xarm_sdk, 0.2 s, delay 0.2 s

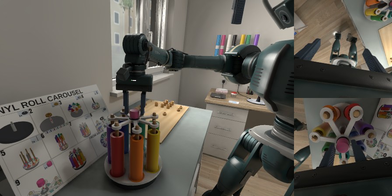R 579 -125 236, 0 0 -100, 92 -40 0, 42. L 401 114 503, 0 0 -100, 0 -100 0, 110. Base. Camera 699 343 426, -31 -91 -29, -95 32 4
right.set_servo_cartesian([578.9, -125.1, 235.6, 180.0, -0.2, 66.7])
right.set_gripper_position(323)
left.set_servo_cartesian([400.7, 114.5, 502.6, 180.0, 0.0, 0.1])
left.set_gripper_position(850)
base.move(0.0, 0.0, 0.0)

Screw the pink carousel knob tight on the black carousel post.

right.set_servo_cartesian([568.1, -137.1, 264.1, 180.0, -0.2, 68.8])
left.set_servo_cartesian([400.6, 114.5, 502.7, 180.0, 0.0, 0.1])
base.move(-0.1, 0.1, 0.0)
